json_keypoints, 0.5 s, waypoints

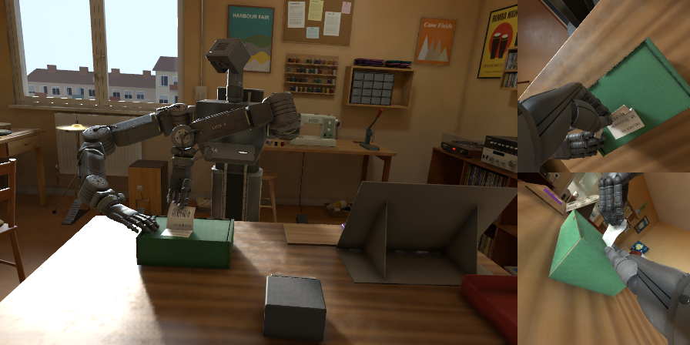R 541 -182 34, 15 38 -91, 33 85 41, 25, tips 47 87 63, 22 120 80, 4 129 84, -14 122 81, -34 104 71. L 519 -57 137, 74 9 -66, 65 15 75, 0, tips 12 -35 104, 17 -43 106, 3 -45 105, -11 -39 102, -23 -40 91. Base. Camera 1441 236 494, -96 -8 -25, -10 99 6
{"right": {"points": [522.5, -227.5, 143.2, 533.2, -200.8, 24.5, 548.2, -162.3, 43.2], "thumb": [46.7, 86.9, 62.8], "index": [22.5, 120.4, 79.7], "middle": [3.8, 129.0, 83.9], "ring": [-14.3, 122.1, 81.1], "little": [-33.6, 104.3, 70.5]}, "left": {"points": [429.5, -67.6, 216.6, 525.1, -55.8, 144.4, 512.2, -58.7, 129.5], "thumb": [12.2, -34.7, 104.2], "index": [17.2, -42.7, 105.6], "middle": [2.8, -45.4, 104.7], "ring": [-10.6, -38.7, 102.1], "little": [-23.3, -39.8, 91.2]}, "base": [0.0, 0.0, 0.000]}

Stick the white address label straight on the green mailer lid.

{"right": {"points": [522.8, -228.3, 143.0, 533.7, -201.0, 24.6, 548.3, -163.7, 42.7], "thumb": [46.8, 88.0, 62.7], "index": [22.6, 120.5, 81.0], "middle": [3.8, 129.0, 85.1], "ring": [-15.3, 121.1, 83.0], "little": [-33.6, 104.3, 70.7]}, "left": {"points": [454.9, -65.3, 242.9, 545.6, -54.5, 164.3, 531.6, -57.6, 150.3], "thumb": [14.8, -44.8, 100.8], "index": [16.9, -38.3, 103.4], "middle": [3.5, -42.9, 103.6], "ring": [-10.6, -39.0, 102.0]}, "base": [0.0, 0.1, 0.000]}
